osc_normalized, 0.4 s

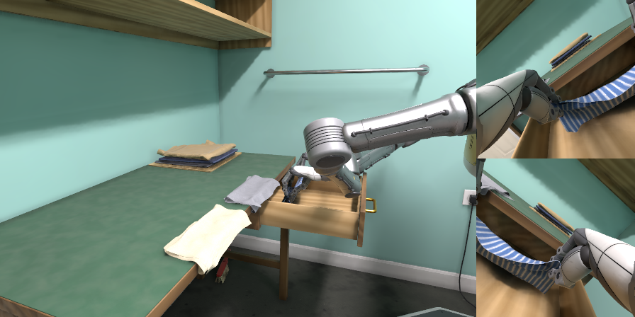R 688 -181 757, 50 9 -86, 85 15 51, 0, tips 16 33 133, 24 48 133, 6 51 135, -11 51 131. L 658 35 758, 51 5 -86, -85 -9 -51, 0, tips 17 -39 135, 26 -55 136, 6 -54 136, -11 -51 131. Base. Camera 265 1093 1171, 48 -84 -25, -87 -50 -1

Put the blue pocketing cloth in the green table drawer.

[-0.131, -0.017, -0.093, -0.008, 0.076, -0.002, 1.00, 0.000, 0.000, 0.000, 0.000, 0.000, 0.000, 0.000, 0.000, 0.000, 0.000, 0.000, 0.000, -0.132, -0.016, -0.087, -0.006, 0.094, 0.000, 1.00, 0.000, 0.000, 0.000, 0.000, 0.000, 0.000, 0.000, 0.000, 0.000, 0.000, 0.000, 0.000, 0.000, 0.000, 0.000]
